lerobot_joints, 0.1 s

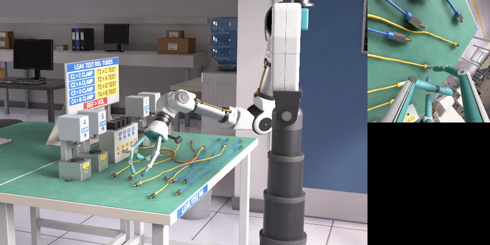R joints 9 12 -33 110 39 -75 -33, 492 74 39, 21 63 -75, 24 71 67, 49, tips 0 53 154, 17 10 200, -18 9 200. Torso joints 467. Base. Camera -22 1854 562, 19 -96 -18, -98 -20 0
{"j1.pos": 9.1, "j2.pos": 12.2, "j3.pos": -32.9, "j4.pos": 110.2, "j5.pos": 38.5, "j6.pos": -75.1, "j7.pos": -32.9, "grip.pos": 28, "thumb_x.pos": 0.0, "thumb_y.pos": 53.1, "thumb_z.pos": 154.2, "index_x.pos": 17.2, "index_y.pos": 9.7, "index_z.pos": 199.5, "middle_x.pos": -17.6, "middle_y.pos": 9.4, "middle_z.pos": 199.8, "t1.pos": 467.1, "forward.pos": 0.0, "left.pos": 0.0, "turn_left.pos": 0.0}

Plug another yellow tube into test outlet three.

{"j1.pos": 9.0, "j2.pos": 12.3, "j3.pos": -33.1, "j4.pos": 108.7, "j5.pos": 39.1, "j6.pos": -73.9, "j7.pos": -34.3, "grip.pos": 28, "thumb_x.pos": 0.0, "thumb_y.pos": 53.1, "thumb_z.pos": 154.1, "index_x.pos": 17.1, "index_y.pos": 9.7, "index_z.pos": 199.6, "middle_x.pos": -17.3, "middle_y.pos": 8.9, "middle_z.pos": 199.2, "t1.pos": 467.1, "forward.pos": 0.0, "left.pos": 0.0, "turn_left.pos": 0.0}
